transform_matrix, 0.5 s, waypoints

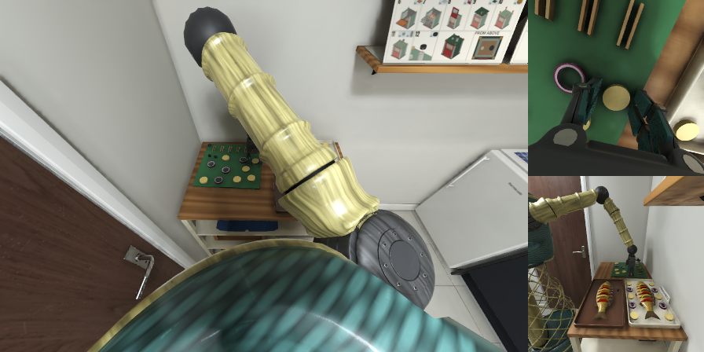R 711 -493 31, 1 0 -100, -65 -76 0, 56. Base. Head -40 51. Camera 109 -50 790, 49 -41 -77, -65 -76 0
matrix: 0.757 -0.654 0.007 0.711 -0.654 -0.757 -0.004 -0.493 0.008 -0.001 -1.000 0.031; gripper: 0.056
base: 0.000 0.000 0.000
head: -0.703 0.881

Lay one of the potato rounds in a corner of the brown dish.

matrix: 0.757 -0.654 0.008 0.711 -0.654 -0.757 -0.004 -0.494 0.009 -0.002 -1.000 0.031; gripper: 0.041
